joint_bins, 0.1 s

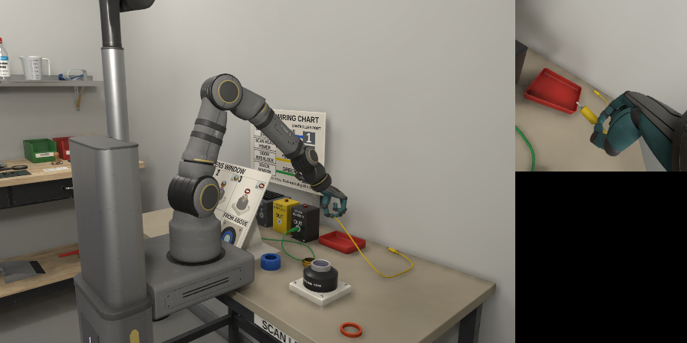R joints -14 14 -25 121 -28 13 43, 491 -94 134, -2 -2 -100, 90 -44 -1, 0, tips 14 32 91, 16 44 92, 6 37 53. Torso joints 595. Base. Camera -445 -854 531, 62 75 -21, 77 -64 0

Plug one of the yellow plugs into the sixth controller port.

130 122 125 118 132 151 130 1 128 128 128 128 128 128 128 128 128 128 128 128 128
